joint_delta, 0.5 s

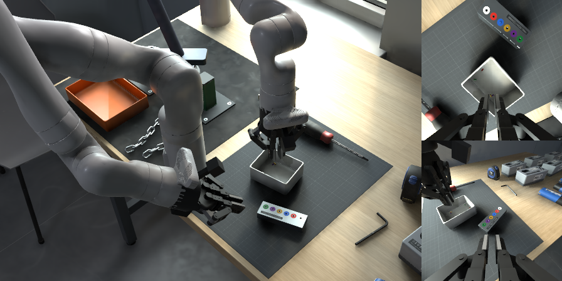R joints -138 49 -33 140 -26 33 152, 182 -487 89, 74 27 -62, 33 -95 -3, 11. L joints 83 66 36 42 -34 79 14, 269 -321 77, 0 0 -100, -95 -30 0, 9. Camera 286 -1185 981, -13 69 -71, 99 11 -8

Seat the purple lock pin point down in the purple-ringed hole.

L550479562589449473272491
